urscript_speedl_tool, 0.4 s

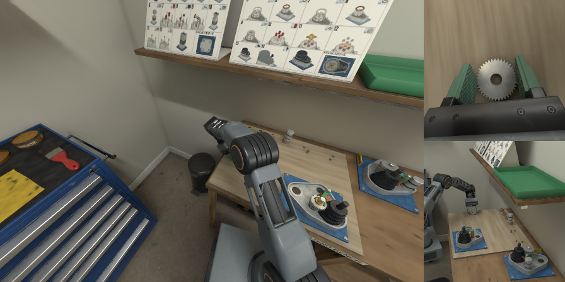R 124 572 461, 63 71 -32, -46 1 -89, 57. Base. Camera 1408, 0 72 69, 100 0 0

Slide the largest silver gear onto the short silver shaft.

speedl(in_tool([0.110, 0.023, -0.003, 0.00, 0.01, 0.00]), a=5)
rq_move(128)
set_base([0.000, 0.000, 0.000])
